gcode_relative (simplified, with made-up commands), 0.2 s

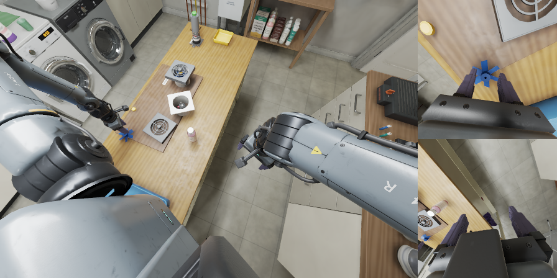R 392 11 350, 0 0 -100, 0 -100 0, 94. L 77 635 97, 0 0 -100, -29 -96 0, 48. Base. Camera 198 39 855, 24 24 -94, 72 -70 0

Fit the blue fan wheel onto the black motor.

T2 G91 G1 X-22.9 Y6.1 Z-17.5 A0.0 B0.0 C0.3 S48.2
